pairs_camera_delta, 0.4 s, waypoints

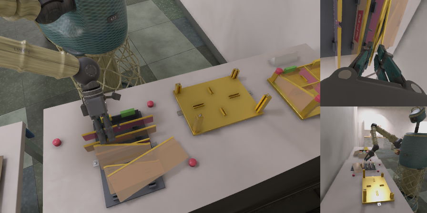R -185 104 706, 21 93 29, 24 24 -94, 15. Base. Camera 736, -1 -58 -82

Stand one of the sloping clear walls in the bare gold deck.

position x=+11 y=+29 z=+8 rotation rx=+0.0 ry=+0.3 rz=+0.4 | base forward=+0 left=+0 turn_left=+0.0
